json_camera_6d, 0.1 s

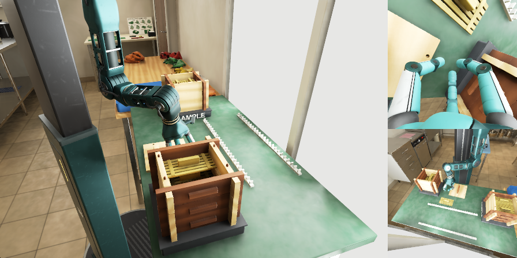R -30 111 820, 31 93 22, 24 15 -96, 26, tips 0 -27 153, 16 9 153, -16 9 152. Base. Camera 562, -2 -86 -50
{"arm": {"position": [-0.030, 0.111, 0.820], "rotation": [0.921, -0.348, 0.176, 0.240, 0.149, -0.959], "gripper": 0.026, "thumb": [0.000, -0.027, 0.153], "index": [0.016, 0.009, 0.153], "middle": [-0.016, 0.009, 0.152]}, "base": [0.000, 0.000, 0.000]}

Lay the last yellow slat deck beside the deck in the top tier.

{"arm": {"position": [-0.008, 0.098, 0.831], "rotation": [0.975, -0.164, -0.150, -0.084, 0.356, -0.931], "gripper": 0.026, "thumb": [0.000, -0.027, 0.153], "index": [0.015, 0.009, 0.153], "middle": [-0.016, 0.009, 0.152]}, "base": [0.000, 0.000, 0.000]}
